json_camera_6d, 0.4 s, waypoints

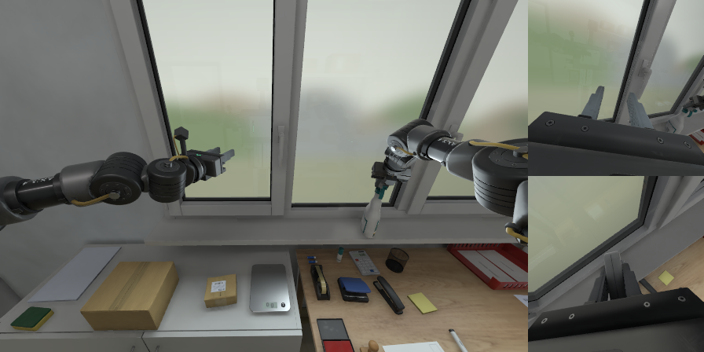R 480 34 733, 23 51 83, 92 17 -36, 24. L -124 -73 557, 39 -40 83, 92 18 -35, 42. Camera 1626, 0 -90 -43
{"right": {"position": [0.480, 0.034, 0.733], "rotation": [0.320, -0.844, 0.430, 0.919, 0.167, -0.356], "gripper": 0.024}, "left": {"position": [-0.124, -0.073, 0.557], "rotation": [0.012, -0.900, -0.436, 0.920, 0.181, -0.348], "gripper": 0.042}}

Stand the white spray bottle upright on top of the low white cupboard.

{"right": {"position": [0.480, 0.025, 0.728], "rotation": [0.321, -0.845, 0.429, 0.919, 0.168, -0.356], "gripper": 0.000}, "left": {"position": [-0.124, -0.074, 0.557], "rotation": [0.012, -0.900, -0.436, 0.920, 0.181, -0.347], "gripper": 0.042}}
